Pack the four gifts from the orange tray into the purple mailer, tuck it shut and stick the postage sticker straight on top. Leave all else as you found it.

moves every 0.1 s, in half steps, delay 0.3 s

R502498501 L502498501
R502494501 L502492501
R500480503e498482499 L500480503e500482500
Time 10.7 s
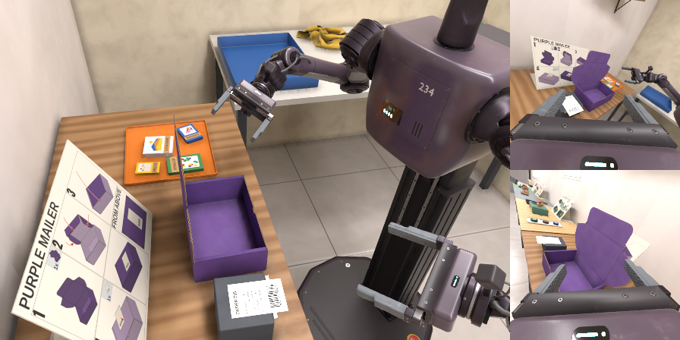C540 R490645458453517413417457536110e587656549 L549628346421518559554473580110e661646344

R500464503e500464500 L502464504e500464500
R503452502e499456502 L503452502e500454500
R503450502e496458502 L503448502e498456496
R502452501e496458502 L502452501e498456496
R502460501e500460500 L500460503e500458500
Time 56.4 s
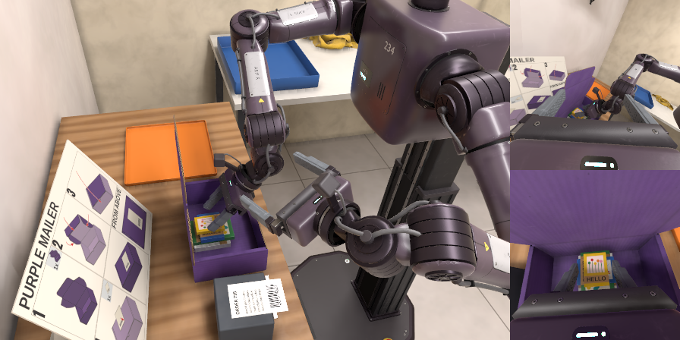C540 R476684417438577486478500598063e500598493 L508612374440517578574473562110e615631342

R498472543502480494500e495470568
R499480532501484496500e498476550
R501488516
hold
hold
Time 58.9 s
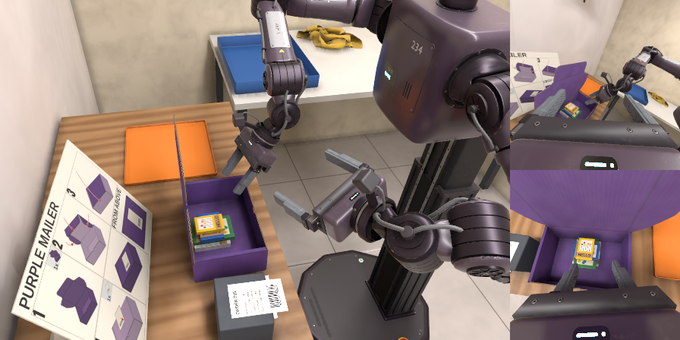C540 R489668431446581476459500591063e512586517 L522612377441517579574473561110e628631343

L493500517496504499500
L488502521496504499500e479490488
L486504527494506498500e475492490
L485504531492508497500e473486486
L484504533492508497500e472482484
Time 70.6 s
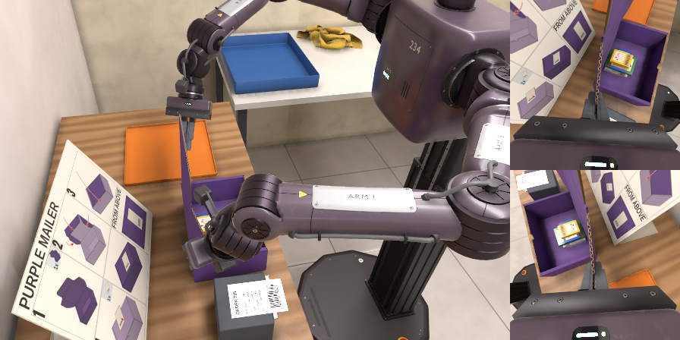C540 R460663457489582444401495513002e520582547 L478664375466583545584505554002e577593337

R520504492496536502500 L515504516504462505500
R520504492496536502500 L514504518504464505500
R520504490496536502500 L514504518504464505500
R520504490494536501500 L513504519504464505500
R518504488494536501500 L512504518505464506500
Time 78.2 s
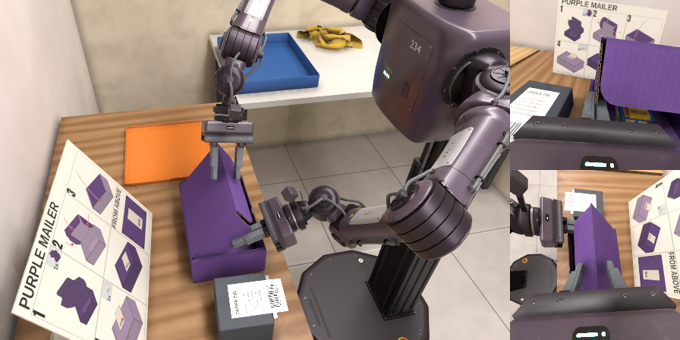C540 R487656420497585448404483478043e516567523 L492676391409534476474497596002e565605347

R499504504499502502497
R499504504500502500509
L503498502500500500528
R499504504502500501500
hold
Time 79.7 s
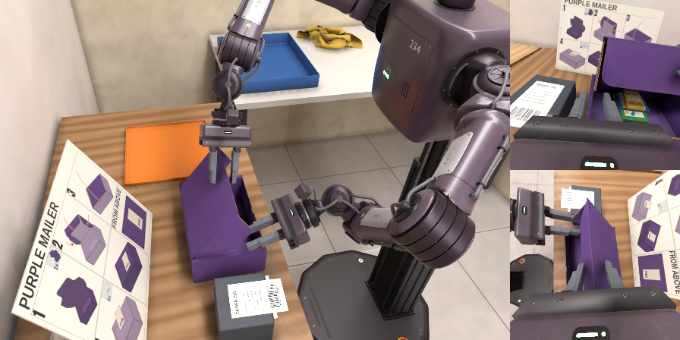C540 R486658420496585448404483478042e515569522 L501675392409536477474496596030e567609346

R514514505498500516500e501500506 L525496452537494487500e638452456
R520524507496500526500e500502510 L522496474537494487500e620470478
R524532508491500533500e498510513 L521496485535494486500e597478489
R526538509491500536500 L520496490535496486500e574480497
R524540508491500536500 L519496491534496487500
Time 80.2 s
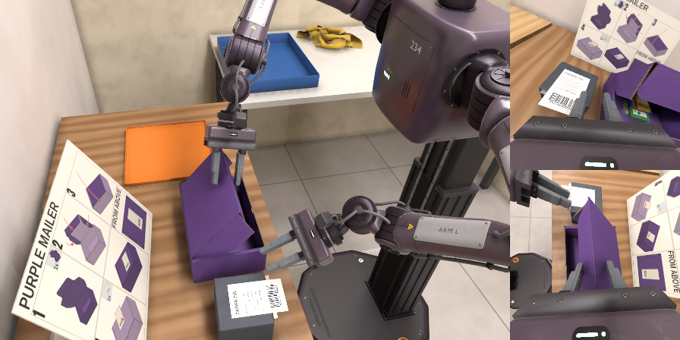C540 R487660421489584447406475479043e516569523 L509673376414549484467472590030e600599330

R520540507491500536500e491552513 L517496490535494489500
R518542506490500537500e490574520 L519496491537494490500
R515540506491500536500e493582517 L520498492536494494500
R511532505494500528500e498572516 L522498494536494499500
R508522506496500519500e501554513 L525500493536496501500e524498505
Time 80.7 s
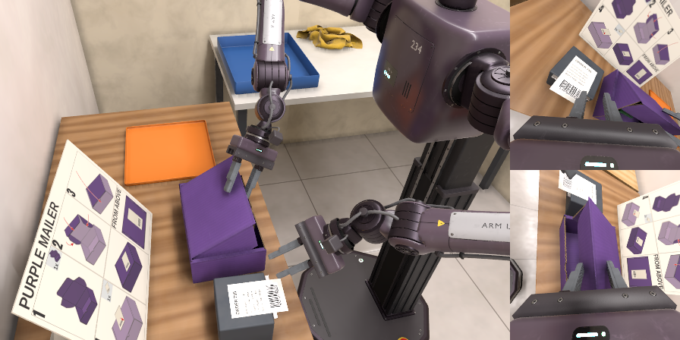C540 R493670422463571440420443482043e514575526 L514672373421561499458448574030e621593329

R504510505e503526507 L525502493535496506500e530488509
R502504504e502508501 L526504494535494510500e526492509
R500502503500500500500 L525502496534494515500e521496508
L525504496533494516500
L526506494532494518500
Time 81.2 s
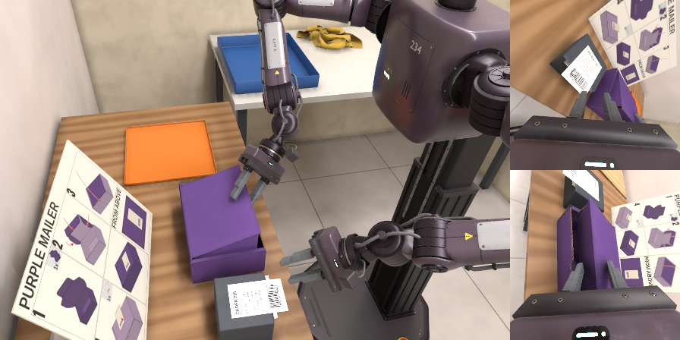C540 R495676422450560437432428485043e514590530 L520673370420558516456426550030e633590331

L526506494532494518500
L525506496532494518500e473506490
L524508495530492519500e458514487
L520510492530492519500
L509516491527494517500
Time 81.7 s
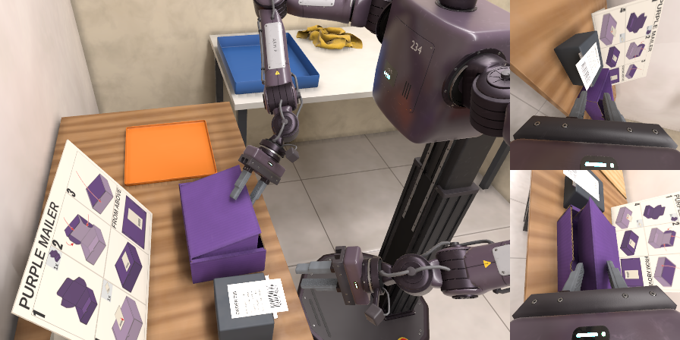C540 R495676422450560437432428485043e514591530 L527674368411538526467408521030e635590332

L486528492517496510500e444546496
L472530497508498506500e454546499
L483518500
hold
hold
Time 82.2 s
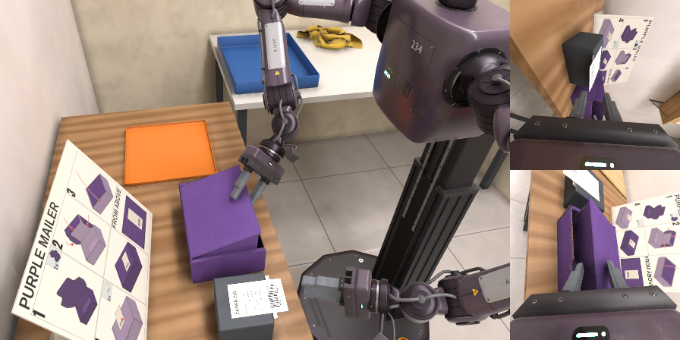C540 R495676422450560437432428485043e514591530 L528680366406520528479402498030e622597330

hold
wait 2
L499500502
L496500502
hold
hold
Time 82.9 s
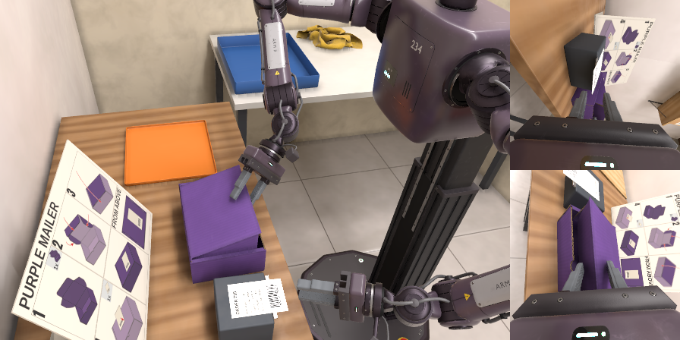C540 R495676422450560437432428485043e514591530 L527681366406519528480402497030e620600330

R500500503501500498509 L499498502
R502498504503500490500 L487502501
R506498505504500481500 L474506498
R508498506507498473500 L470506498
R509496504508498469500 L471504496
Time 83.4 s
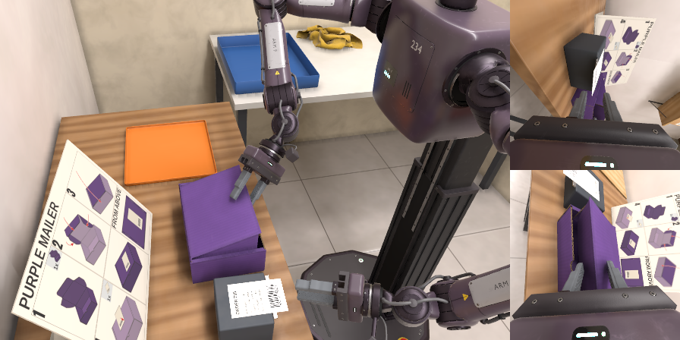C540 R495676422451560437432428485043e514590530 L526681366406519528480402497030e619601330

R514496505507500466500 L472502497
R516498505507500466500 L477502498
R520502507508500469500 L487500501
R520510507508500469500
R518516506506500475500
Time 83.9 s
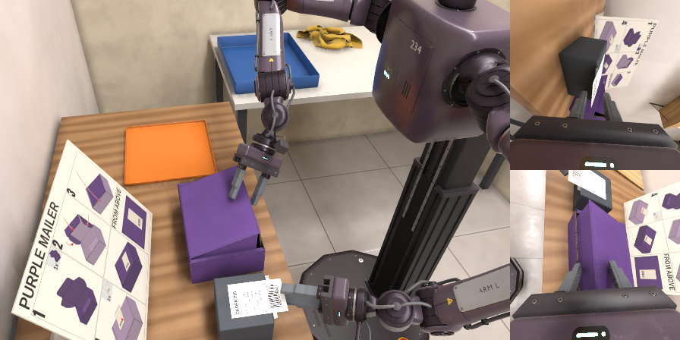C540 R497676423468574441417448480053e514587532 L518683364406519528480402497030e615604330

R515522506505500484500
R512524504503500490500
R508524503
R506522502
R503518502
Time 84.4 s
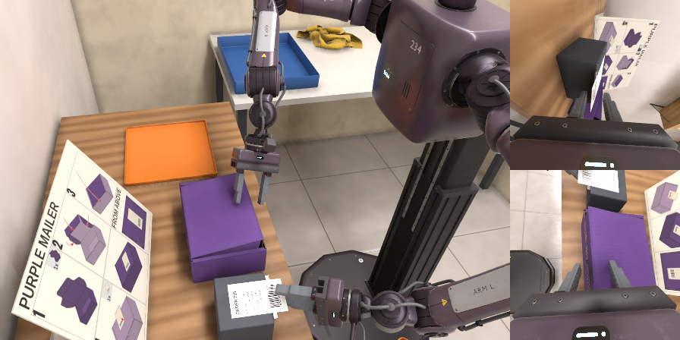C540 R501679424487583446407472478053e514587530 L516683364406519528480402497030e614604330

R502510501
R500498503
R496474505500502497500
R488448506498506496500
R472450512493514493500
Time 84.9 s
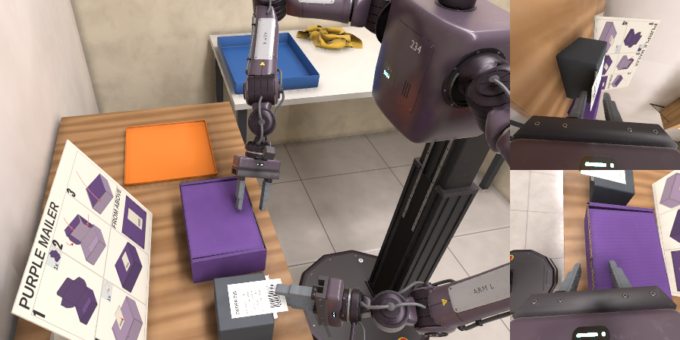C540 R502684424489584446406473478052e513590529 L516683364406519528480402497030e614604330

R460468518489524487500
R451480524491528486500
R449482522491528486500
R449482522488528486500
R452484522488526486500
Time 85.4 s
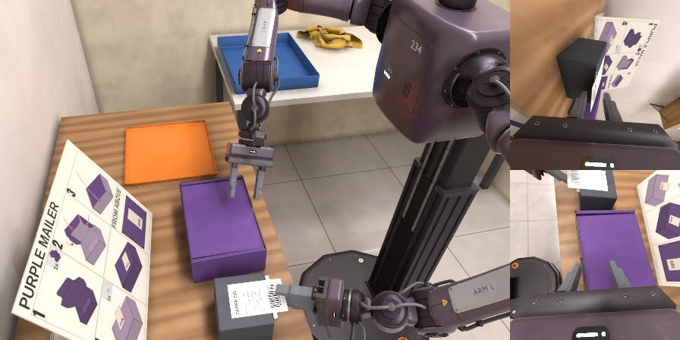C540 R496675426488582444403479490052e515587534 L516683364406519528480402497030e614604330

R452484522491526486500
R453482520491526486500e502498511
R460486518493522490500
R473490513495516494500
R487496508
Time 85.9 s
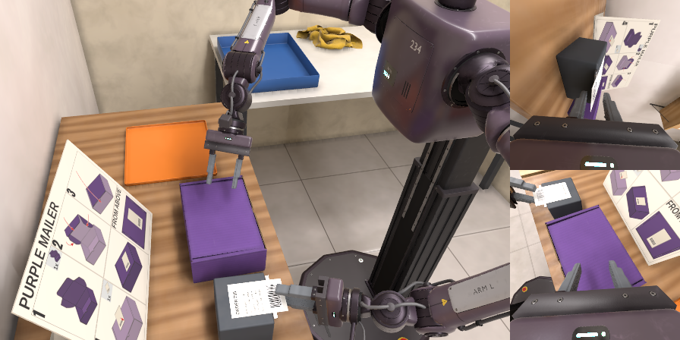C540 R482671432484578440402493516052e517589541 L516683364406519528480402497030e614604330

R496498505498502499500
hold
hold
R502498501500500500492 L502498501500500500492
hold
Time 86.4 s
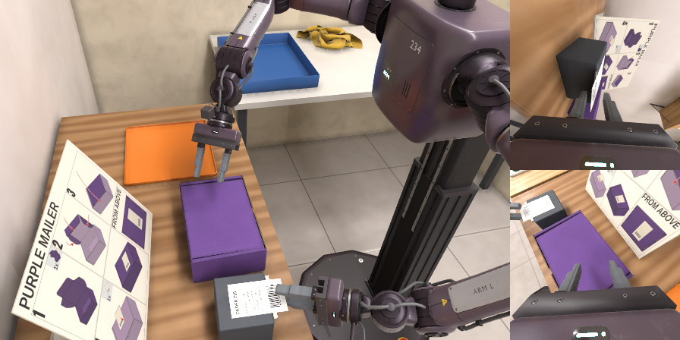C540 R475669435482577439404500529052e518589542 L516683364406519528480402497030e614604330

hold
R502498504499500502492
L502498504500500500492
R502500504500500500492
R502498501 L500498503500500500494
R502498501500500500492 L502498501
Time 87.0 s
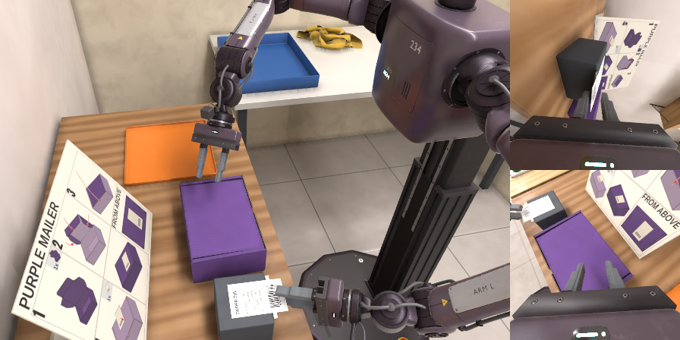C540 R475669434481577438404500529039e518589542 L516683364406519528480402497022e614604330

L502498501500500500497
R503498502500500500492
hold
R500498503500500500494
hold
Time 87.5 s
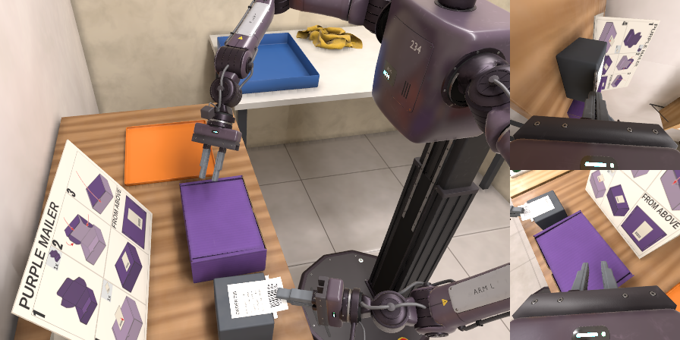C540 R475669435481577438404500529023e518589542 L516683364406519528480402497001e614604330

R502500501500500500497
hold
hold
hold
hold
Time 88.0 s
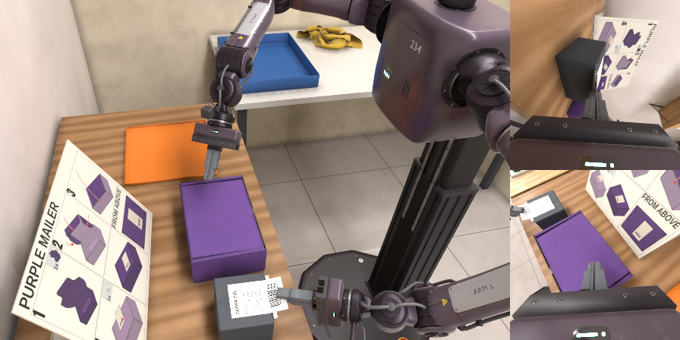C540 R476669435482577439404500529000e518589542 L516683364406518528480402497000e614604330

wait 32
L502496504
L506466505
L507434510
R504496505 L497424532499498502500
L477434555499496502500
L456460574500496500500
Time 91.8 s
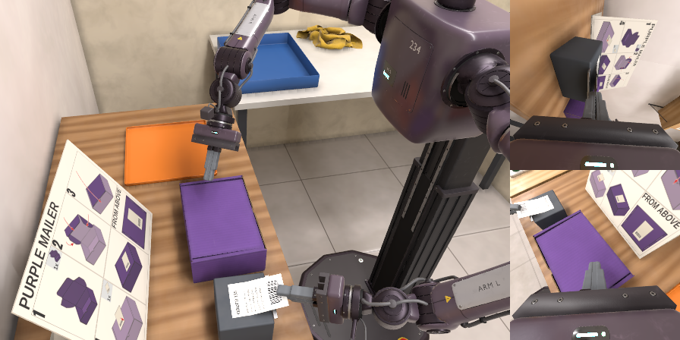C540 R475669434482577439404500529000e518589542 L516678364406519527479402497000e616602330

L441482585500496500500
L439494591500494500500e419546506
L446498595500494500500e412548513
L456498599500496500500e414550520
L463502602e417554529
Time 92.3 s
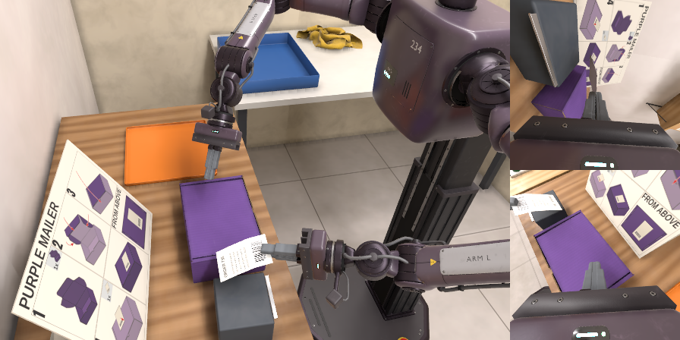C540 R475669435482577439404500529000e518589542 L506667382405519524480402496000e615601329

L468506605500498500500e419558537
L472508603e421556544
L477506587
L485502565
L494502535
